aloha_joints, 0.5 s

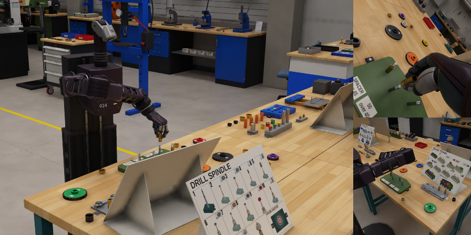R joints 100 7 -106 125 -129 68 -88, 360 133 991, 0 0 -100, 78 62 0, 9, tips 13 29 104, 20 50 105, 5 50 105, -9 36 47, -18 35 43. Torso joints 691. Base. Camera 2007 -935 1671, -78 55 -29, 57 82 2
[1.754, 0.116, -1.858, 2.180, -2.260, 1.194, -1.536, 0.11, 0.013, 0.029, 0.104, 0.020, 0.050, 0.105, 0.005, 0.050, 0.105, -0.009, 0.036, 0.047, -0.018, 0.035, 0.043, 0.691, 0.000, 0.000, 0.000]

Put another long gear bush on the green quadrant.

[1.726, 0.113, -1.881, 2.178, -2.300, 1.195, -1.523, 0.00, 0.014, 0.040, 0.100, 0.019, 0.043, 0.103, 0.005, 0.045, 0.103, -0.009, 0.036, 0.047, -0.018, 0.034, 0.043, 0.691, 0.000, 0.000, 0.000]
